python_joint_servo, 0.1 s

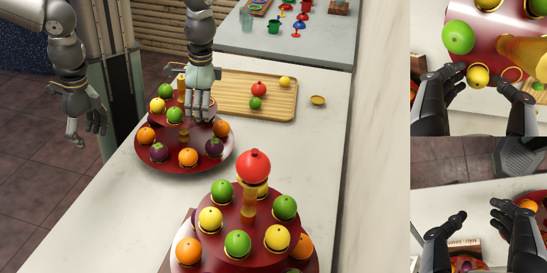R joints 99 55 -123 120 -65 -8 28, 419 -285 984, -1 0 -100, -54 84 1, 44, tips 0 -31 145, 23 29 146, 0 30 146, -23 29 146. L joints 94 9 -114 93 -66 2 126, 495 11 989, 0 0 -100, -68 73 0, 54, tips 0 35 145, 23 -32 147, 0 -36 147, -23 -32 147. Torso joints 885. Base. Camera 1198 -473 1585, -63 45 -63, 58 82 0
right.servo_j([1.724, 0.963, -2.140, 2.090, -1.139, -0.134, 0.497])
right.gripper.move(0.044)
right.move_thumb(0.000, -0.031, 0.145)
right.move_index(0.023, 0.029, 0.146)
right.move_middle(0.000, 0.030, 0.146)
right.move_ring(-0.023, 0.029, 0.146)
left.servo_j([1.640, 0.162, -1.989, 1.615, -1.159, 0.044, 2.195])
left.gripper.move(0.054)
left.move_thumb(0.000, 0.035, 0.145)
left.move_index(0.023, -0.032, 0.147)
left.move_middle(0.000, -0.036, 0.147)
left.move_ring(-0.023, -0.032, 0.147)
torso.move(0.885)
base.move(0.000, 0.000, 0.000)

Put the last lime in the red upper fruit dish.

right.move_middle(0.000, 0.031, 0.146)
left.gripper.move(0.053)
left.move_thumb(0.000, 0.037, 0.145)
left.move_index(0.023, -0.035, 0.146)
left.move_middle(0.000, -0.035, 0.146)
left.move_ring(-0.023, -0.034, 0.147)
